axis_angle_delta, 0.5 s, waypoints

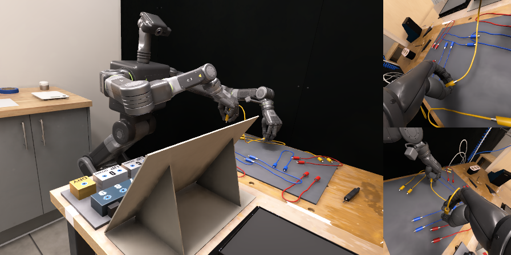R 504 -13 1027, -5 26 -96, 95 30 3, 6, tips 15 35 124, 23 53 124, 6 57 126, -10 43 56, -22 42 51. L 657 165 920, 0 0 -100, -68 73 0, 9, tips 15 -34 124, 24 -57 126, 6 -58 125, -10 -42 56, -22 -42 51. Base. Camera 809 -953 1292, -43 85 -32, 88 47 8

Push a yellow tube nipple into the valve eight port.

right position: -0.8 -1.2 0.3; rotation: -0.83 0.29 0.48 0.2; gripper: 0.0; thumb: 0.1 1.0 -0.3; index: -0.1 -0.3 -0.1; middle: 0.0 -0.7 -0.3; ring: 0.0 -0.1 0.1; little: 0.0 0.0 0.0
left position: 0.1 0.0 -3.6; rotation: -0.23 -0.66 -0.72 0.2; gripper: 0.9; thumb: 0.0 0.1 0.0; index: 0.0 -0.1 0.0; middle: 0.0 -0.1 0.0; ring: 0.0 0.0 0.1; little: 0.1 0.1 0.1
base: 0.0 0.0 0.0
